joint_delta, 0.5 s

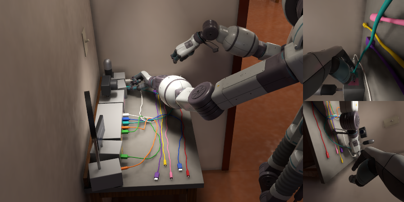R joints 1 33 10 120 30 -64 -43, 573 -445 150, 38 -46 -80, 77 64 0, 8, tips 21 38 153, 24 78 155, 8 54 93. L joints 59 -4 -86 51 -40 -26 44, 817 -305 42, 86 5 -51, -21 94 -26, 1, tips 15 -43 153, 26 -72 154, 9 -56 78. Torso joints 563. Base. Camera 326 1274 1084, 19 -80 -57, -98 -21 -4

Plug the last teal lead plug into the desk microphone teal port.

R500500500499500501500499t500500500i500500500m500500500 L506459492471596411414499t511474491i502521492m500500500 B500500500
